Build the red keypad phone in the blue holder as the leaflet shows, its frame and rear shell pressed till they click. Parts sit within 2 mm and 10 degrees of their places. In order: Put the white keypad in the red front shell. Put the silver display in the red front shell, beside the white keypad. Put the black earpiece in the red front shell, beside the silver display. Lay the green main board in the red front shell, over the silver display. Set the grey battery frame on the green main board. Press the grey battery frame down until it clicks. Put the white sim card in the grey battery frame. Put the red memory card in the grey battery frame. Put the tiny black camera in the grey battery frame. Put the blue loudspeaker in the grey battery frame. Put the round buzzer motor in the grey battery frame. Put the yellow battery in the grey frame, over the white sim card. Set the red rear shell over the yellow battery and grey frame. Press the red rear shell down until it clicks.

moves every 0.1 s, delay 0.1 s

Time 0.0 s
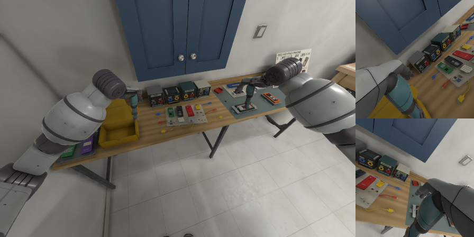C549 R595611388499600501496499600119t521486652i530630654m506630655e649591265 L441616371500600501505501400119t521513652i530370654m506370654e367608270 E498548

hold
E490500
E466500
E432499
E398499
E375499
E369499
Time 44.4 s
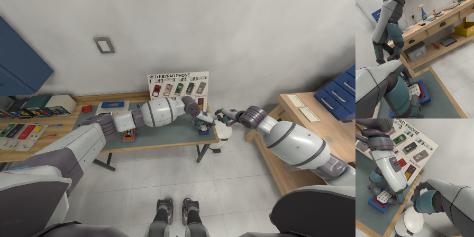C556 R573665351500600500485500599000t544596617i540636649m507550580e652604237 L544682351501600491401500485019t524469633i525415635m508445585e414615311 E502556

L500504499
L500503500
hold
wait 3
L500500501t499499500
Lt499500500i500501500
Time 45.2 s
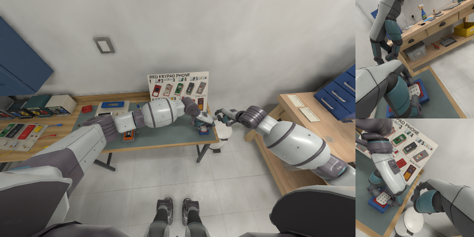C556 R573665351500600500485500599000t544596617i540636649m507550580e652604237 L544683350501600490401500485019t524469633i525415635m508445585e414616310 E502556

Lt500501500i500499500
hold
Lt501501500i500498500
Lt500502500i499497500m500500503
Lt500502500m500501505
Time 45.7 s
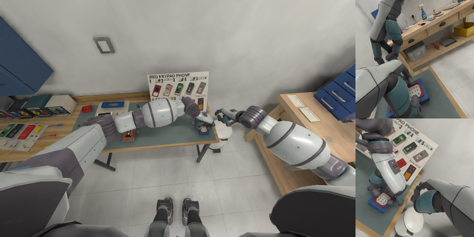C556 R573665351500600500485500599000t544596617i540636649m507550580e652604237 L544683351501600490401500485021t524471633i525414635m508445585e414616311 E502556

Li500498500m500500506
Lm500500504
hold
Lm500500501
Lm500500501
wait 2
L499494500
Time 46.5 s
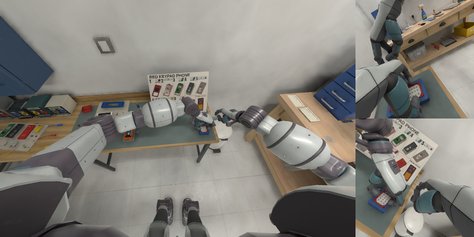C556 R573665351500600500485500599000t544596617i540636649m507550580e652604237 L544683351501600490401500485024t524472633i525411635m508446593e414616311 E502556

L498486500
L490479499
L479477497500501500500e476487502
L464480496500504500500t500499500i500501500e465484498
L453484495500508499500
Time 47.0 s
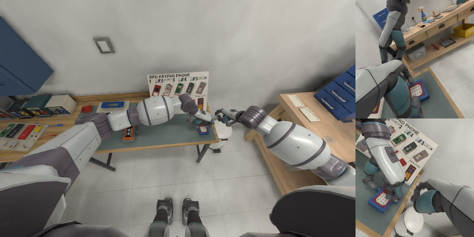C556 R573665351500600500485500599000t544596617i540636649m507550580e651604237 L538675350501600491401500486024t524472633i525411635m508446593e409613311 E502556

L448489494500511500500
L447490494499514500500
L448490494499515500500
L449490495499515500500
L453491494499513500500
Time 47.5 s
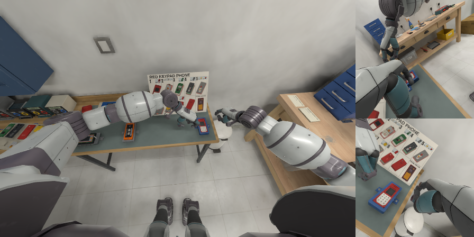C556 R573665351500600500485500599000t544596617i540636649m507550580e652604237 L512669347500600492400501507022t524472633i525412635m508446593e389605306 E502556

L457491495500510500500e473484491
L464493496499507501500e477485492
L472494498499504501500
L481496498
L487498498
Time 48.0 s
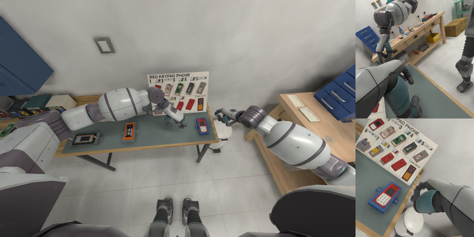C556 R573665352500600500485500599000t544596617i540636649m507550580e652604238 L494666345499600492402500520022t524472633i525412635m508446593e376598301 E502556

L493499499
hold
hold
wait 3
B500501500
B500503500
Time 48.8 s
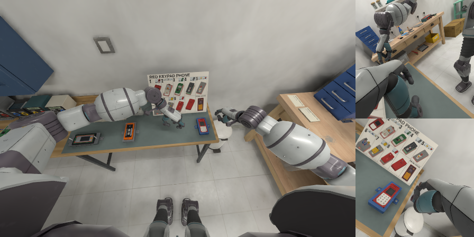C556 R573665351500600500485500599000t544596617i540636649m507550580e652604237 L491665344498600491402500521022t524471633i525412635m508446593e373597300 E502556

B499506500
B499508501
B499510501
B499512501
B499514501
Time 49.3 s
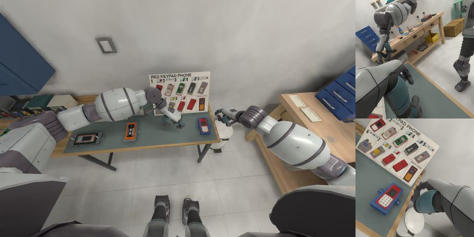C556 R573665352500600500485500599000t544596617i540636649m507550580e652604238 L491665344498600491402500521022t524471633i525412635m508446593e373597300 E502556

B499516501
B498517501
B498519501
B498521501
B498523502
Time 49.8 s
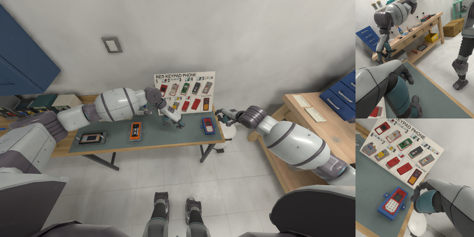C556 R573665351500600500485500599000t544596617i540636649m507550580e652604237 L491665344498600491402500521022t524471633i525412635m508446593e373597299 E502556

B497525502
B497526502
B497528502
B497529502
B497531502
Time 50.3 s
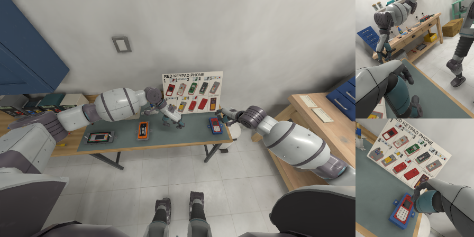C556 R573665352500600500485500599000t544596617i540636649m507550580e652604237 L491665344498600491402500521022t524471633i525412635m508446593e373597300 E502556

B497532502
B497534502
B497535502
B497536502
B496537503
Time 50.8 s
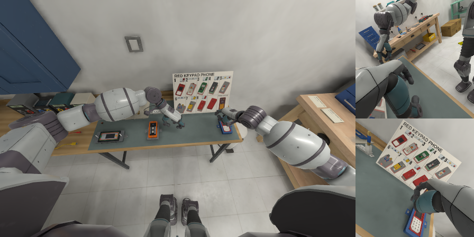C556 R573665351500600500485500599000t544596617i540636649m507550580e652604237 L491665344498600491402500521022t524471633i525412635m508446593e373597300 E502556

B496539503
B496540503
B496540502
B496541503
B496541503
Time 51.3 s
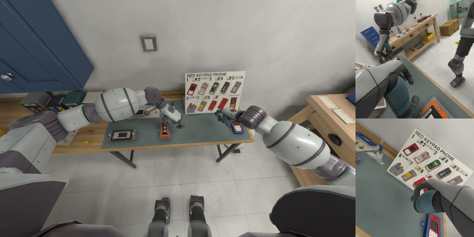C556 R573665352500600500485500599000t544596617i540636649m507550580e652604237 L491665344498600491402500521022t524471633i525412635m508446593e373597300 E502556

B496542503
B496543503
B496543503
B495543503
B495544503
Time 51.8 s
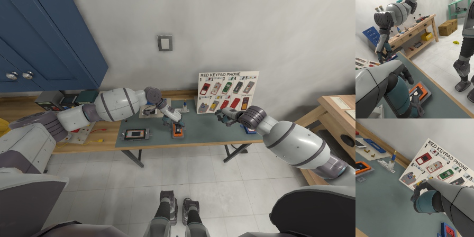C556 R573665352500600500485500599000t544596617i540636649m507550580e652604237 L491665344498600491402500521022t524471633i525412635m508446593e373597300 E502556

B496544503
B496544503
B496544503
B495544503
B496543503
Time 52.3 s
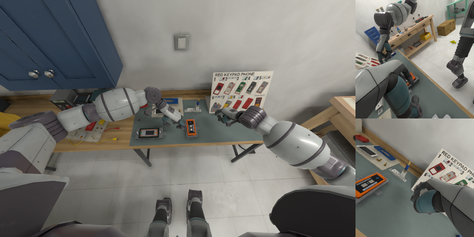C556 R573665351500600500485500599000t544596617i540636649m507550580e652604237 L491665344498600491402500521022t524471633i525412635m508446593e373597299 E502556

B496543503
B496543502
B496543502
B496542503
B496541503
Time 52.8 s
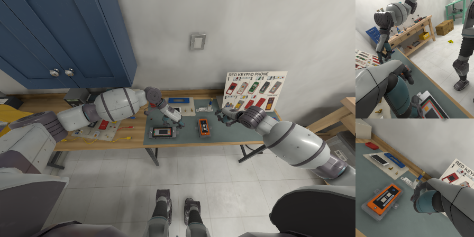C556 R573665351500600500485500599000t544596617i540636649m507550580e652604237 L491665344498600491402500521022t524471633i525412635m508446593e373597299 E502556

B496540503
B496539502
B496538503
B496537503
B496536503
